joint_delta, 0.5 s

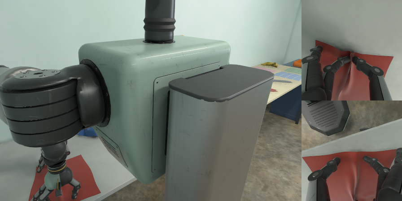R joints 73 -21 -111 71 -69 -10 107, 357 189 26, 0 3 -100, 25 97 3, 57, tips 0 -38 145, 23 102 129, 0 37 147, -23 103 129. L joints 86 9 -129 65 -55 10 -125, 591 126 18, 0 6 -100, -11 -99 -6, 1, tips 0 10 143, 23 -79 145, 0 -9 146, -23 -88 140. Torso joints 802. Base. Camera -267 307 684, 68 -61 -41, -66 -75 2

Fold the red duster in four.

R492497493487507499492501t500500500i500500500m500500500r500499501 L497498498495501500498499t500479488i500500500m500535477r500499499 B500500500
